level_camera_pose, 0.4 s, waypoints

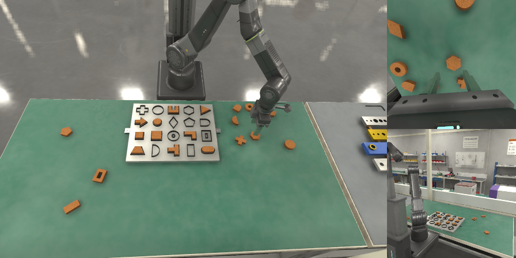R 330 789 604, 0 100 1, -3 1 -100, 56. Base. Camera 853, 6 80 59, 100 -7 0
R583697401500600501497501400056 B500500500

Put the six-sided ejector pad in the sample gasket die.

R586698399500600500500500400056
